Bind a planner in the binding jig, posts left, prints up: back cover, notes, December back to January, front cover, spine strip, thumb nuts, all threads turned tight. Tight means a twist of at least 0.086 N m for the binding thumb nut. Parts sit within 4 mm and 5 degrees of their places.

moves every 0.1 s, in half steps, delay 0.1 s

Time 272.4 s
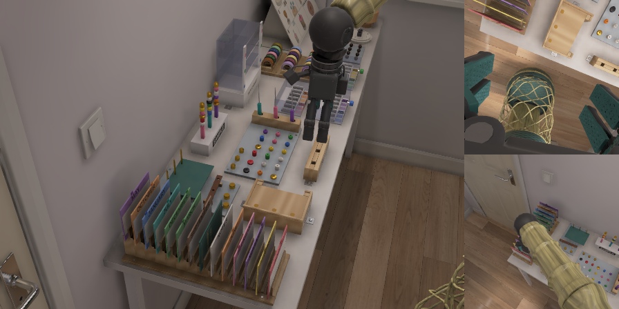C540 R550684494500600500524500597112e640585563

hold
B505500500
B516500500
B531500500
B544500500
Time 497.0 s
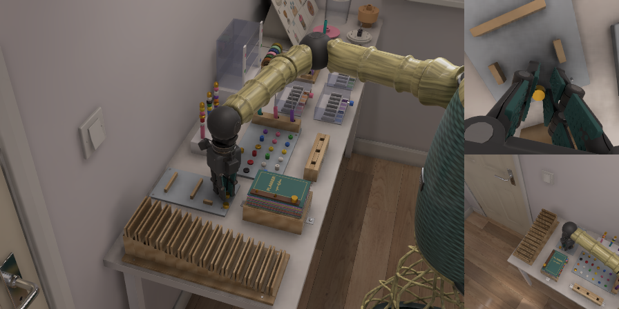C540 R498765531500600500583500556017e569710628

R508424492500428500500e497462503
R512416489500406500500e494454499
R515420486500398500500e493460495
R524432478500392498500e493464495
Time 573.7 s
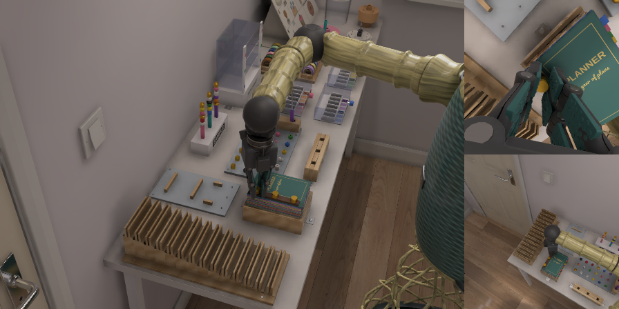C540 R519746510499600500599501517013e563702622

R500502500500502500512
hold
hold
hold
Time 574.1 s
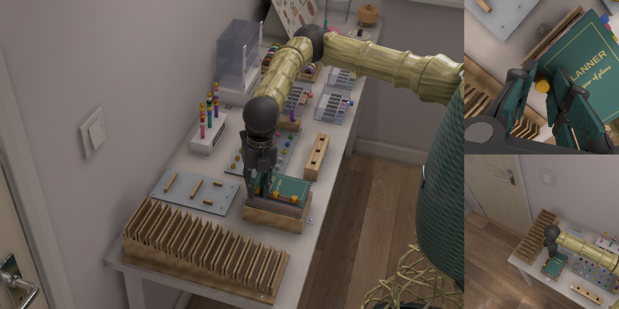C540 R519747510499600500599501516025e563703622

hold
hold
R500484500e498498498
R502468502500500500540e498486498
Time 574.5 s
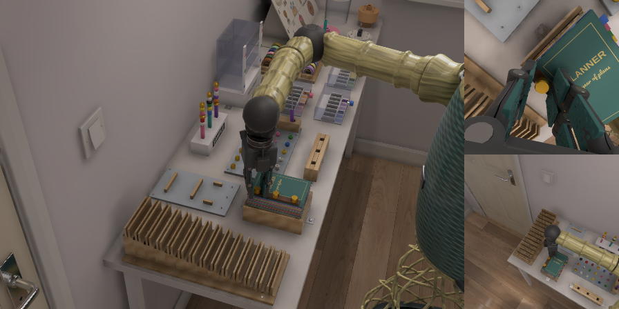C540 R519746510499600500599501516025e563702622

R509446504500500500540e504442509
R519430510500500500540
R535422519500500500528
R545422529
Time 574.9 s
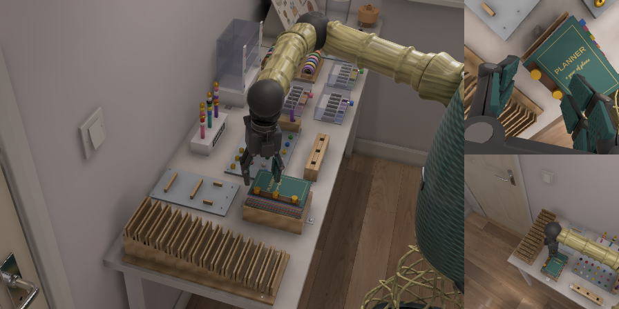C540 R524732513499600500599501516069e566690625

R546428531e538428533
R540442524e537428529
R528458516e526448517
R517474511e519464512
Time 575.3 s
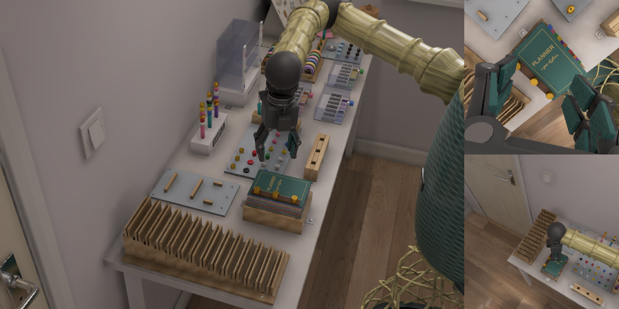C540 R532719518499600500599501516069e573677631

R507490505e509478504
hold
hold
hold
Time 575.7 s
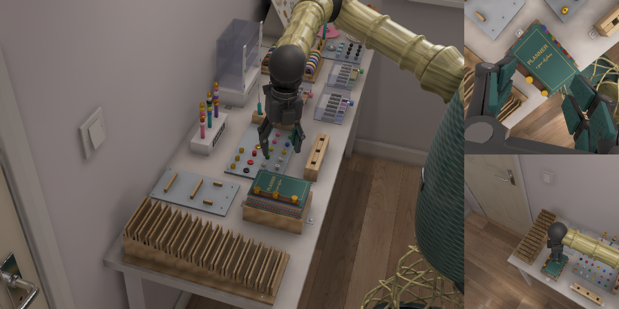C540 R533718519499600500599501516069e574674631

hold
hold
hold
hold
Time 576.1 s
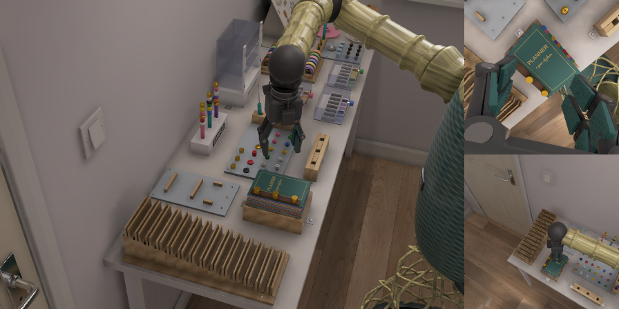C540 R533718519499600500599501516069e574674631

hold
hold
hold
hold
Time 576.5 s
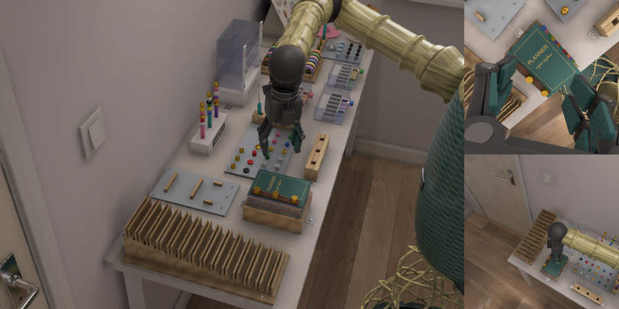C540 R533718519499600500599501516069e574674631

done
